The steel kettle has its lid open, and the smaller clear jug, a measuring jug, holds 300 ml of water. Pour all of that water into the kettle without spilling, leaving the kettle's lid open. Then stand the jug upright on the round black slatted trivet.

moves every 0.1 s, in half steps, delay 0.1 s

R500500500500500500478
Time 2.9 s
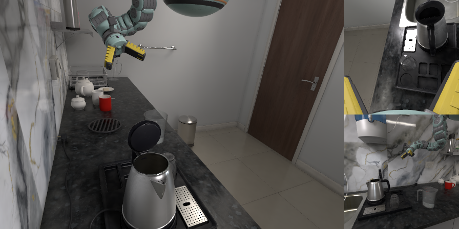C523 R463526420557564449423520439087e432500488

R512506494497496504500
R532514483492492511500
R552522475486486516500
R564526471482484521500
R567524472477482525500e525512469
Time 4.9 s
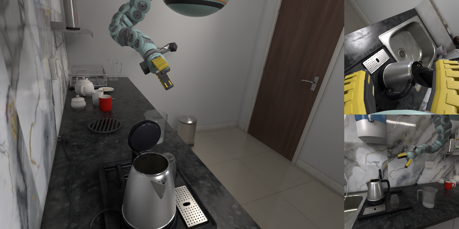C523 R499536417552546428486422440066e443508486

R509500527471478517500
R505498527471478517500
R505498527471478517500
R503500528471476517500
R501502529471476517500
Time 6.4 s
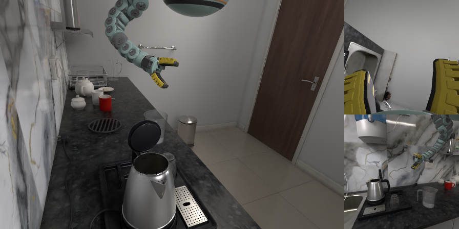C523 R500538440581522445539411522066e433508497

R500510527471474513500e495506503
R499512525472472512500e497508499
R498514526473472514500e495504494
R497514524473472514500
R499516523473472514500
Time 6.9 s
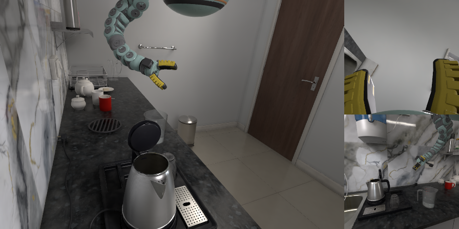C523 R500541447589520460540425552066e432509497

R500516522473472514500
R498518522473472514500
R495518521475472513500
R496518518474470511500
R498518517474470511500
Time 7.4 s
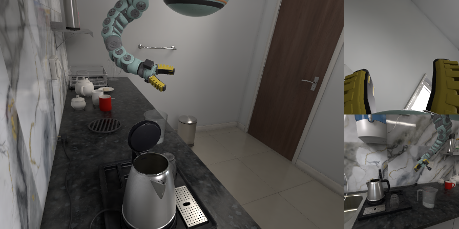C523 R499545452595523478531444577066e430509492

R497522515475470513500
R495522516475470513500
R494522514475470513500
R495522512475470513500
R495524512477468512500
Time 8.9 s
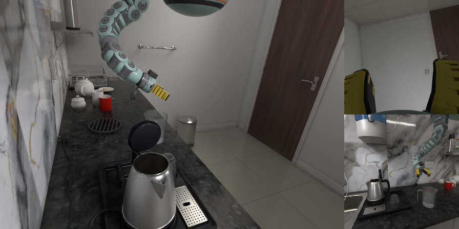C523 R494564457576558530460505591066e434509469

R493522495478468514500
R493522495480466513500
R493522495480466513500
R492522493478468514500
R491520491478468514500
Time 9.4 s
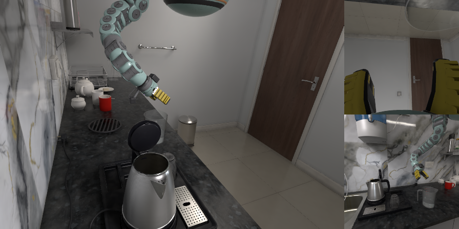C523 R493569456560571537437514576066e438507461

R493518490478468514500e521498484
R494518488479468516500e524502490
R492518488481468515500e524502490
R489516488481468515500e522502491
R490514489481470515500e520500492
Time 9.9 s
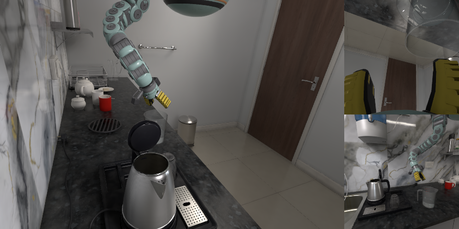C523 R490574453539584537416516552066e444507458

R494512489482474514500e519500493
R495510491487478509500e515502494
R499506494491486505500e509504500
hold
hold
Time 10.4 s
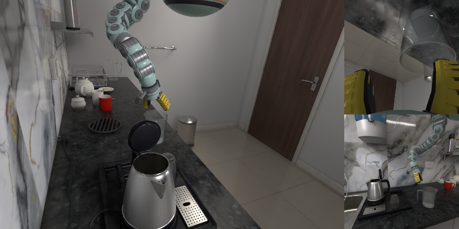C523 R489576451527590533408515536066e447508457

hold
R498506496496496505500
R496512493490488507500
R497520490487482509500e518508500
R496524488484480513500e522514504
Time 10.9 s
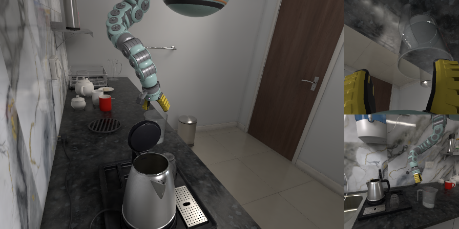C523 R489578450521593530405512529066e449509457

R495526487482478514500e523516506
R493526486481476515500e522516509
R491526487481476515500e522518511
R494524488482478514500e522516511
R495518491486482512500e516512510
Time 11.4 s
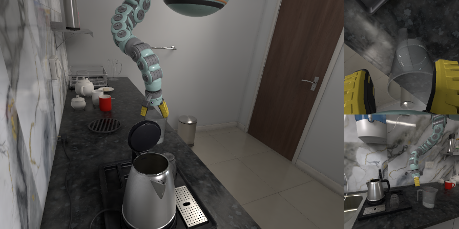C523 R488585447505598517400504508066e455513459

R496512493490486507500e514512509
R498508496
R498504496496498502500
R502500499498500501500
hold
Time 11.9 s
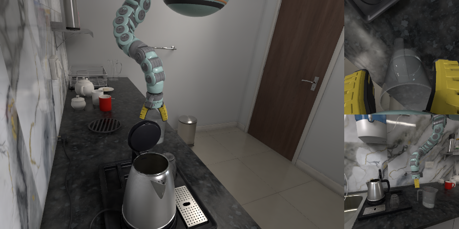C523 R487587445500599512400500502066e457514460

R500500500
hold
R501508502500500500477
R502520504500498500500e510514511
R503534505e518524513
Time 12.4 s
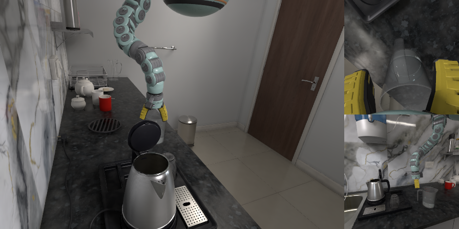C523 R487589446500599512400500502066e458516461

R505544504500496500500e524526512
R503550505500496500500e530528514
R502550508498496501500
R500546509
R501542506497498499500
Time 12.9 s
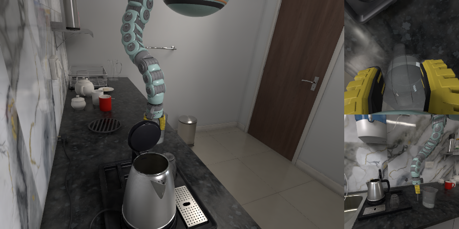C523 R488601447500599512400500499045e466522463

R498536505
R502528504
R499518503
hold
hold
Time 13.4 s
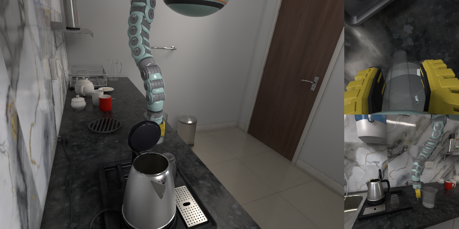C523 R488607448500599512400500499045e470524463

hold
R500500500501500502460
R500500500501500502460
R502500499500500500460
hold
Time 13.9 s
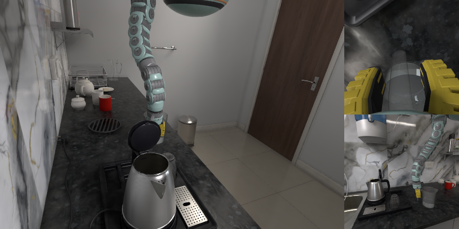C523 R488607448499599512400500499044e471524463

hold
R500500500500500500461
hold
hold
hold
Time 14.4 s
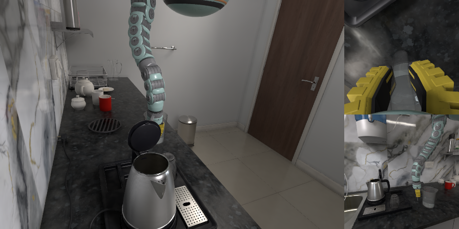C523 R488607448500599512400500499016e471524463

hold
hold
hold
hold
hold
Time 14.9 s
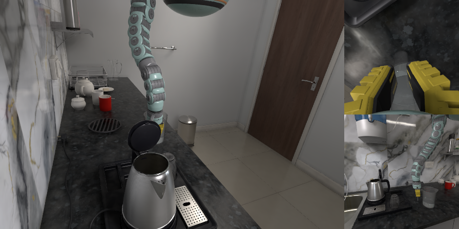C523 R488607448500599512400500499013e470524463

R499490503
R501474502
R499456498
R500444496
R501442497
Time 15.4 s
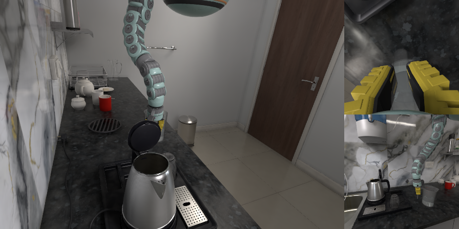C523 R488599448499599511400499498012e464522464

R500446500504502498500
R501458497
R500470500
R502484499
hold
